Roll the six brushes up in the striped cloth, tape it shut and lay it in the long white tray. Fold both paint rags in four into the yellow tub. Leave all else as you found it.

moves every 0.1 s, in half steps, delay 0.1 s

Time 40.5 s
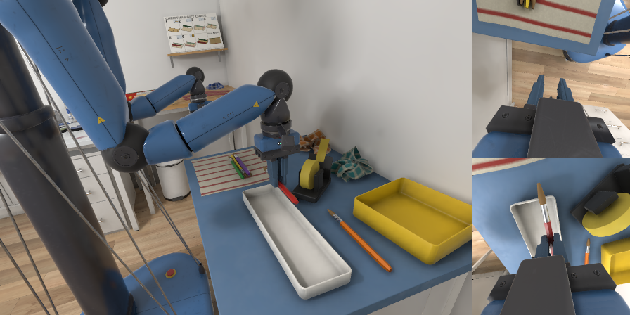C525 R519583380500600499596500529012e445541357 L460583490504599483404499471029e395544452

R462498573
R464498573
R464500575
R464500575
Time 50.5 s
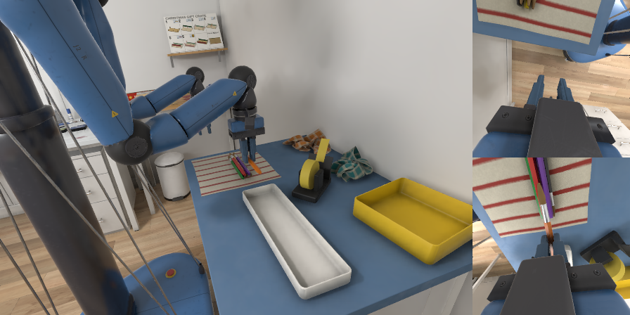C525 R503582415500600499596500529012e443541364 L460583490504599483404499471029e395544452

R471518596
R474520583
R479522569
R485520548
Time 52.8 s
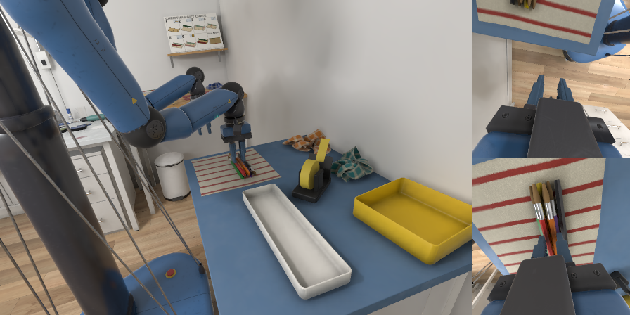C525 R495594440500600500596500529022e446538377 L460583490504599483404499471029e395544452

R501462494500500500505 L563500479502500500504
R510474488 L576500472506500501500
R521492481500500500503 L577502466509500502500
R531498473 L578506460511500502500
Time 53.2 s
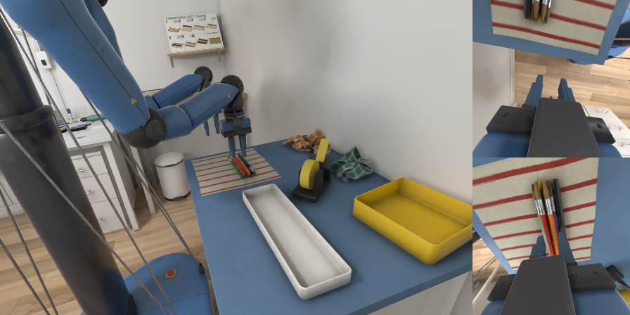C525 R495589439500600500596500529027e446538377 L471584486504599486404500471033e401544456

R538500466500500500503 L577508458511500502500
R544500465 L577510456511500502500
R547500468500500500503 L574512454511500502503
R548500476 L570514453509500502500
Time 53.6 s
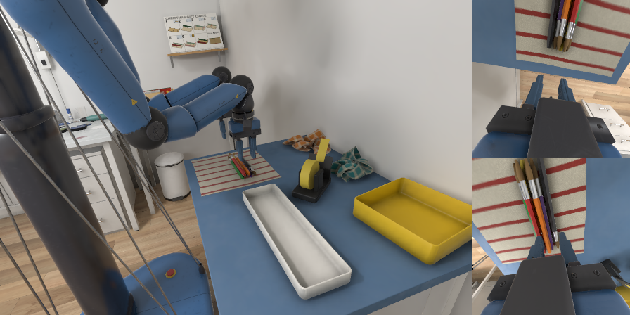C525 R504589432500600500596500529033e449538375 L488586477502600494404500471033e412543459

R547504482 L566518454509500502500
R547522490 L564534454
R547540499 L558546455
R529540500 L535544472
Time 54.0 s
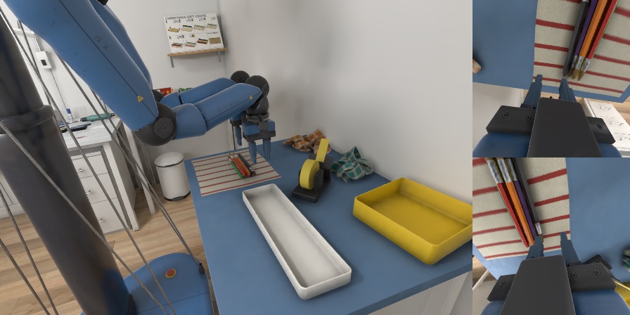C525 R515591428500600500596500529036e455536376 L503591467499600500404500471036e425540458

R510530500 L513534491
R500522500 L500524500
R498516500 L498514500
R498508500 L498508500
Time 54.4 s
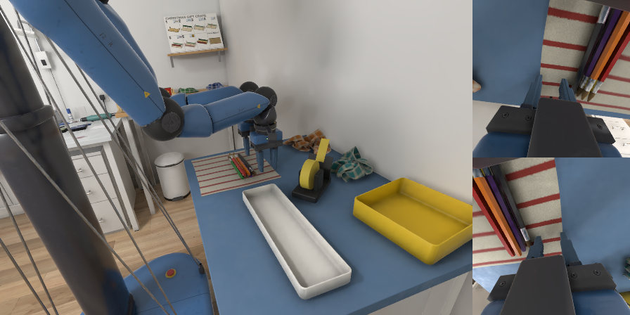C525 R519599428500600500596500529036e458534377 L508599463500600500404500471036e429539457

hold
R500500500
hold
hold
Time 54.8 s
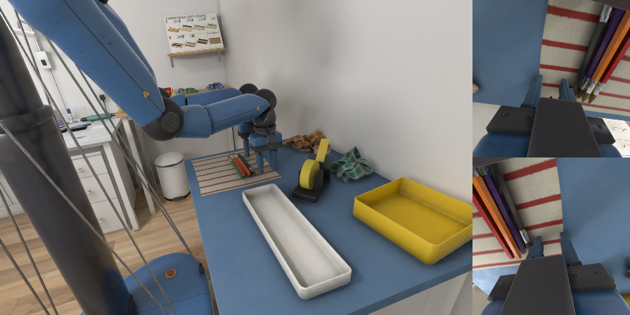C525 R518600428500600500596500529036e457534377 L508600463500600500404500471036e429539457

R498500500 L496500499
R496502499 L496504499
R498504498 L498506498
L500506500
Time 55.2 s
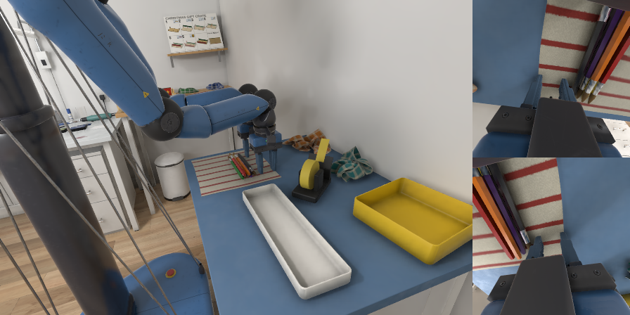C525 R518601428500600500596500529036e457534377 L508601463500600500404500471036e428539457

R500502500
R500504500500500500494 L498506500500500500494
hold
hold
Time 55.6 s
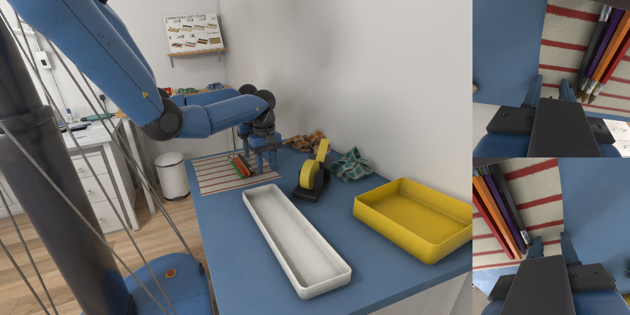C525 R518601428500600500596500529036e457534377 L508601463501600500404501471036e428539457

R500506500
R500504500
L500506500
R500504500500500502495 L500506500500500502495
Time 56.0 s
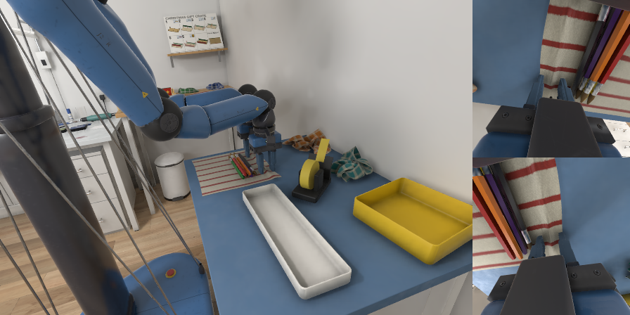C525 R518601428500600500596500529030e457534377 L508601463501600500404501471031e428539457

hold
R500504500498500500495 L498506500498500500494
hold
R500504500500500500494 L498504500500500502495
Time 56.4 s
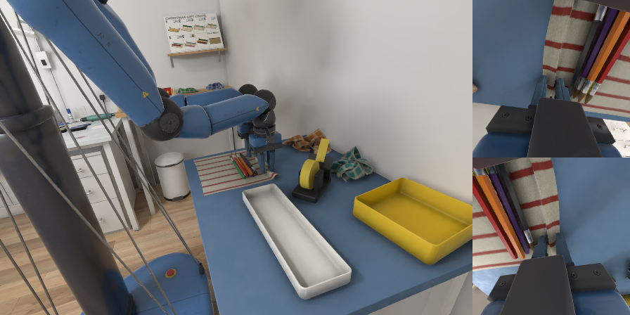C525 R518601428500600500596500529020e457534377 L508601463501600500404500471020e428539457

L498506500
R500504498
hold
R500504498500500502495 L498506500500500500495
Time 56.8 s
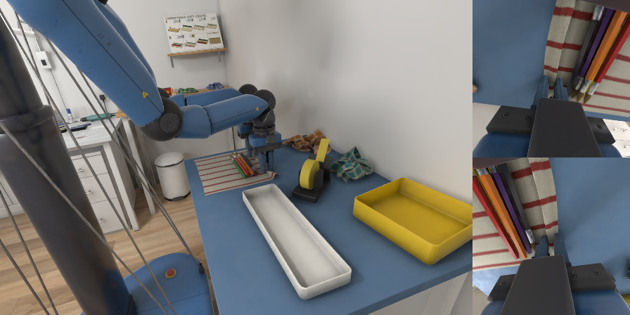C525 R518601428500600500596500529015e457534377 L508601463500600500404500471015e428539457

hold
R500506500498500500497 L498506500500500502497
hold
L498508500
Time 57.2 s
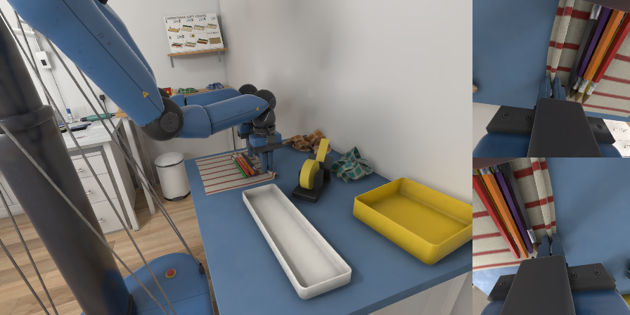C525 R518601428500600500596500529007e457534377 L508601463500600500404500471008e428539457

hold
hold
R500504498
L498506500
hold
R500506500
L498508500
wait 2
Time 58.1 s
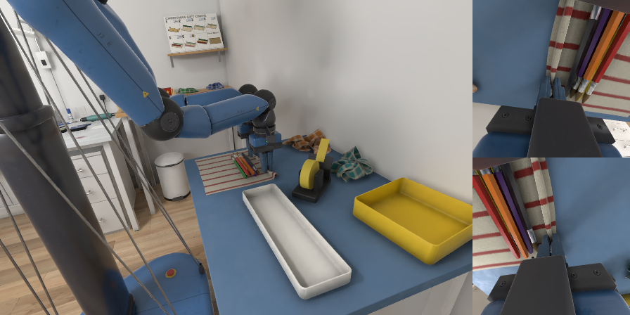C525 R518601428500600500596500529007e457534377 L508601463500600500404500471008e428539457

hold
hold
L498506500
hold
R500504498 L498508500
hold
R500506500
hold
L498506500
hold
L498508500
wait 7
L498506500
hold
L498508500
hold
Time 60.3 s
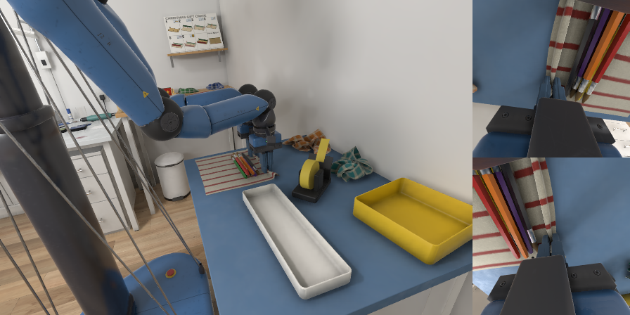C525 R518601428500600500596500529007e457534377 L508601463500600500404501471008e428539457

hold
hold
hold
hold
hold
L498506500
hold
L498508500
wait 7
L498506500
hold
L498508500
hold
hold
hold
hold
hold
hold
R498500498 L498500500
R498492498 L496492499
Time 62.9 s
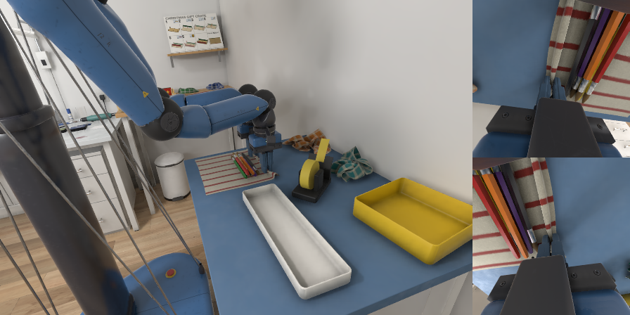C525 R518601428500600500596500529007e457534377 L508601463500600500404500471008e428539457

R498484498502500498500 L496486499500500498500
R496480499503500493500 L494480499501500494500
R491478498504500489500 L489478498502500489500
R489478496503500487500 L487478497503500487500
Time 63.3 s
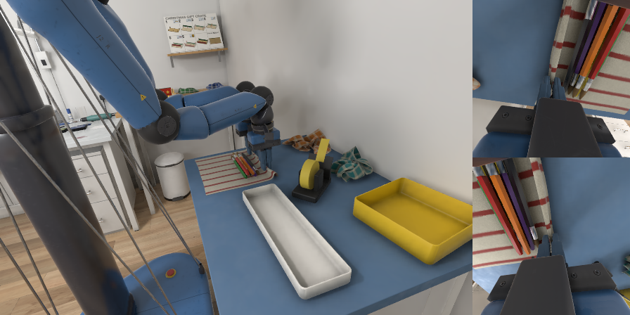C525 R517597428503600501596496529007e455535376 L507597463503600501404503471008e426540457

R485480495503500487500 L485480497503500487500
R485482497503500487500 L485482497505500487500
R485486497505500485495 L485484497505500485500
R485488495506500480500 L485486497504500481500
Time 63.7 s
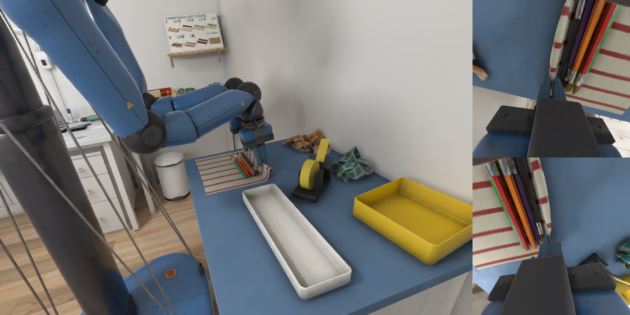C525 R514593427514599504595485528003e448539371 L504593462514599504405514471008e417542456

R483488495506500480500 L483488495506500480500
R481488496506500480500 L480490494506500480500
R478492494506500480500 L480492494506500480500
R480494494504500481500 L481494496506500480500
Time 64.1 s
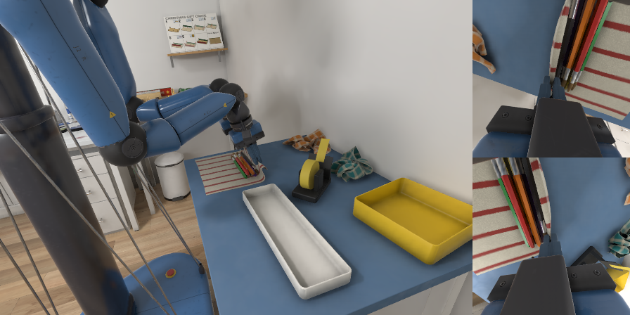C525 R510590426529595509591470527002e439542364 L500590461529595508409530472008e405543455

R489496498
R496500501501500496500 L496500501
R500502500 L500500500500500500500
hold
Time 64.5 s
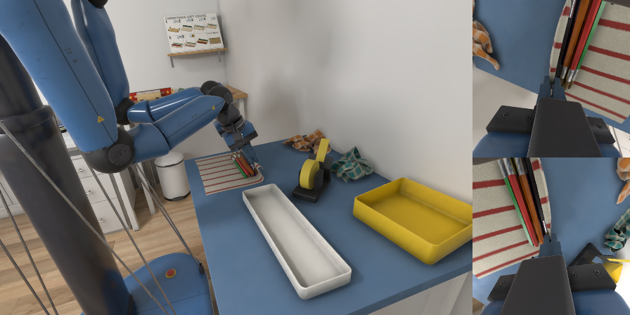C525 R508590426536593511589463527002e434543360 L497590460535593510411537473008e398544455

L500500500
hold
hold
L500500500
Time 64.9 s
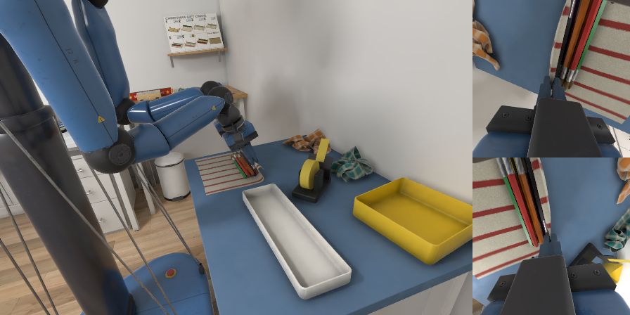C525 R508590426536593511589463527002e434543360 L497590460535593510411537473008e398544455

hold
hold
R494500499503500493500 L493500497503500493500
R483500495503500487500 L483500495503500487500
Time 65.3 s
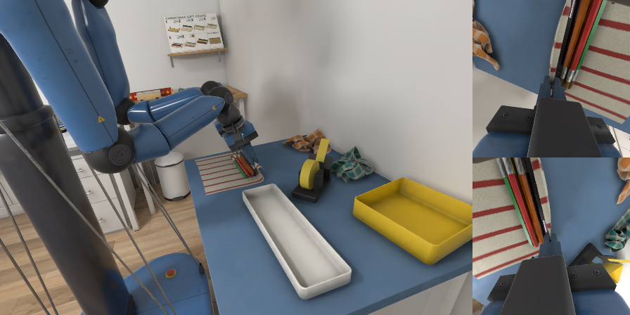C525 R508590426536593511589462527002e434543360 L498590460536593511411537473008e398544455

R476498495505500485500 L476500495505500485500
R478498494505500483500 L478498494505500483500
R481500496505500483500 L480500494505500483500
R483502495505500485500 L483502495505500483500
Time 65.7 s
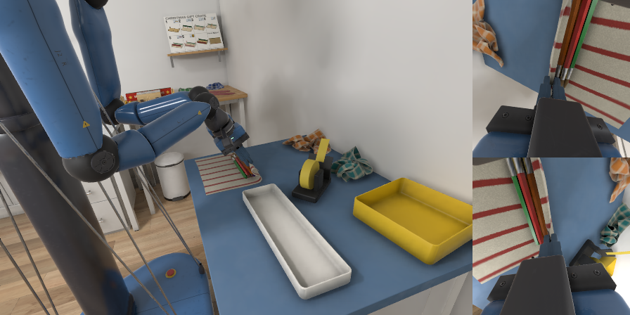C525 R503590424547587514583451525002e428544354 L493590459547587514416549475008e388543456

R485504497505500485500 L485502497505500485500
R483504497505500485500 L483504495503500487500
R483504495505500487500 L483504495503500487500
R485506495505500487500 L483506495503500485500
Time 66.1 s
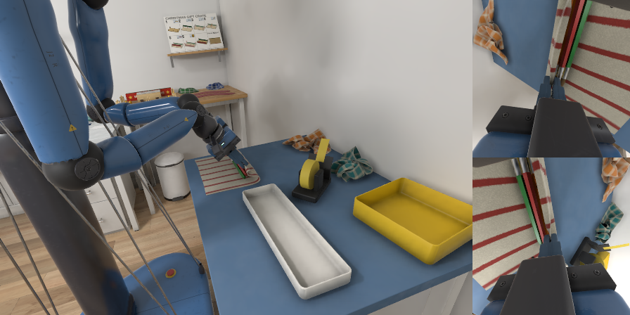C525 R500590424557580517577441523002e424544347 L489591458556581517422559476008e378541458

R485506497503500487500 L485508497503500485500
R485508497503500487500 L485508497505500487500
R487508497504500489500 L487508497504500489500
R487508497504498489500 L489508496502500489500
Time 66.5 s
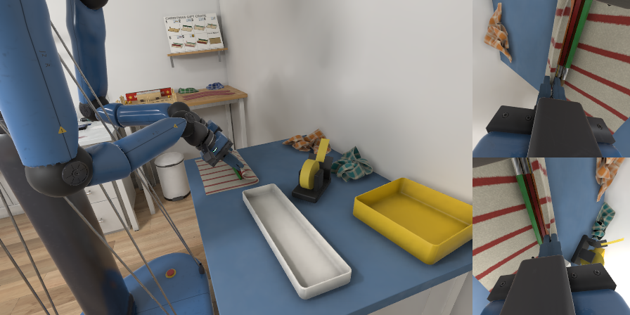C525 R496592423565574520571433521002e421543342 L486592457564574519429567479008e371539460

R489508498502498491500 L489508498502500491500
R489510498503500493500 L487508497503502493500
R489510496503500493500 L489510496503500493500
R491510496501500494500 L491510498501500494500
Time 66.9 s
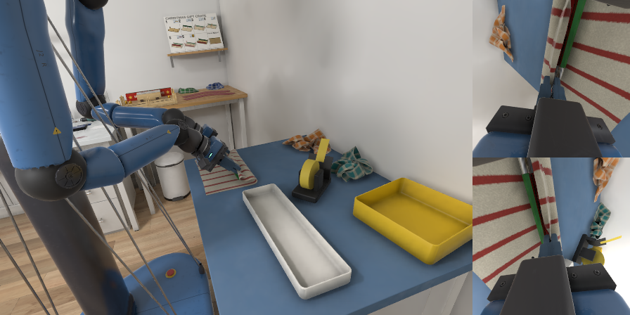C525 R494594422569569522566428520002e420543338 L483594456569569520434572480008e367538463

R496506499501500496500 L496506499
R498502500 L498502500
hold
L500500500502500500500
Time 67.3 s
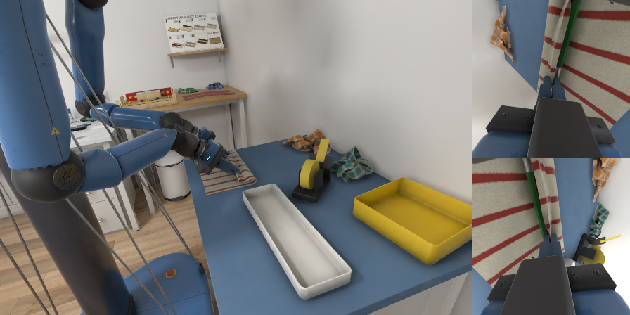C525 R493595422571567522564426519002e420542337 L482595456571568520435574480008e366537464

hold
hold
R496502499 L496500499
R491502498 L489502498
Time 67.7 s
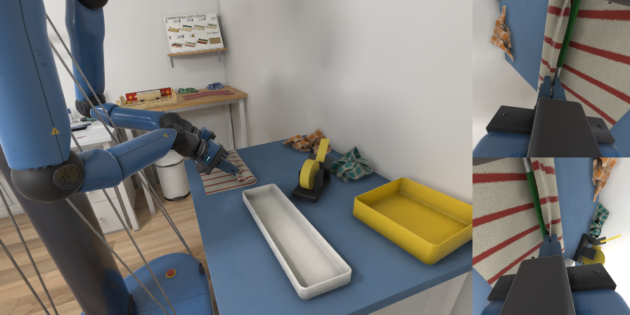C525 R493595422571567522564426519002e420542337 L482595456571567521435574481008e366537464

R489504496 L487502498
R489504496 L489502498
L493502497
R498500500
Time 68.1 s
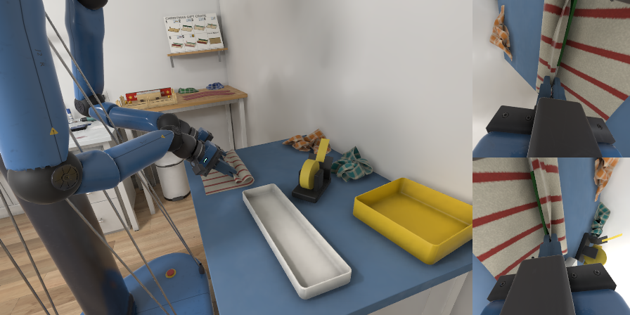C525 R491596421571567522564426519002e420542335 L480596456571567521435574481008e364536465

hold
hold
R500498500500500500510 L500500500500500500497
R500498500500500500504 L500500500500500500505
hold
